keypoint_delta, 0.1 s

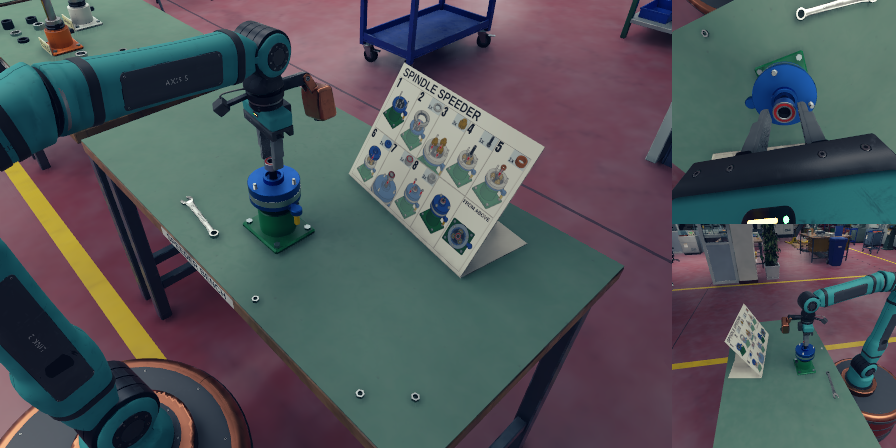R -133 595 874, 0 100 0, -58 0 81, 38. Camera 789, 0 66 75, 100 1 0

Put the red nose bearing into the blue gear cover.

R500491500
